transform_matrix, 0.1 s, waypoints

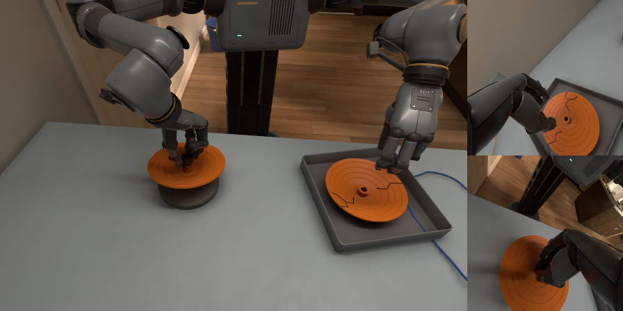R 558 -238 81, 21 -4 -98, -77 61 -19, 25, tips 16 24 124, 25 64 125, 6 67 125, -13 40 66. L 641 151 137, 1 0 -100, -93 37 -1, 40, tips 17 -18 124, 26 -75 124, 6 -75 124, -13 -41 67. Base. Camera 976 -170 517, -68 6 -73, 9 100 0
right matrix: -0.605 -0.769 0.207 0.558 -0.790 0.611 -0.041 -0.238 -0.095 -0.189 -0.977 0.081; gripper: 0.025; thumb: 0.016 0.024 0.124; index: 0.025 0.064 0.125; middle: 0.006 0.067 0.125; ring: -0.013 0.040 0.066
left matrix: -0.371 -0.929 0.008 0.641 -0.929 0.371 0.003 0.151 -0.006 -0.006 -1.000 0.137; gripper: 0.040; thumb: 0.017 -0.018 0.124; index: 0.026 -0.075 0.124; middle: 0.006 -0.075 0.124; ring: -0.013 -0.041 0.067
base: 0.000 0.000 0.000

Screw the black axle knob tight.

right matrix: -0.714 -0.668 0.210 0.558 -0.689 0.724 -0.042 -0.238 -0.124 -0.175 -0.977 0.081; gripper: 0.009; thumb: 0.018 0.036 0.121; index: 0.025 0.062 0.123; middle: 0.006 0.060 0.122; ring: -0.013 0.040 0.064
left matrix: -0.371 -0.929 0.008 0.641 -0.929 0.371 0.003 0.150 -0.006 -0.006 -1.000 0.137; gripper: 0.041; thumb: 0.017 -0.019 0.124; ring: -0.013 -0.041 0.066
